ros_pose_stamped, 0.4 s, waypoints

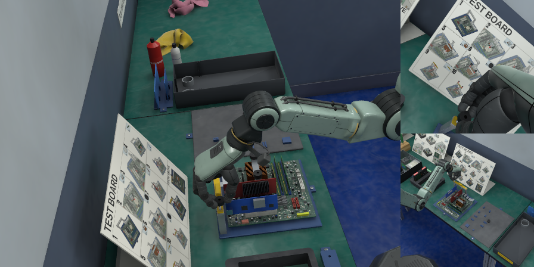R 691 233 127, -2 0 -100, 98 21 -2, 15, tips 19 36 149, 31 69 150, 8 71 150, -13 52 67. Base. Camera 490 1070 991, 20 -77 -61, -98 -16 -12
pose: {position: {x: 0.6908, y: 0.2334, z: 0.1273}, orientation: {x: -0.628, y: -0.778, z: 0.007, w: 0.007}}
gripper: {position: 0.0148}
thumb: {thumb_x: 0.0190, thumb_y: 0.0361, thumb_z: 0.1485}
index: {index_x: 0.0307, index_y: 0.0694, index_z: 0.1500}
middle: {middle_x: 0.0080, middle_y: 0.0707, middle_z: 0.1496}
ring: {ring_x: -0.0133, ring_y: 0.0517, ring_z: 0.0669}
base: {forward: 0.0000, left: 0.0000, turn_left: 0.000}

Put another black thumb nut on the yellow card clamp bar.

pose: {position: {x: 0.6927, y: 0.2328, z: 0.1218}, orientation: {x: -0.628, y: -0.779, z: 0.003, w: 0.007}}
gripper: {position: 0.0006}
thumb: {thumb_x: 0.0192, thumb_y: 0.0457, thumb_z: 0.1463}
index: {index_x: 0.0296, index_y: 0.0645, index_z: 0.1486}
middle: {middle_x: 0.0079, middle_y: 0.0656, middle_z: 0.1476}
ring: {ring_x: -0.0133, ring_y: 0.0517, ring_z: 0.0667}
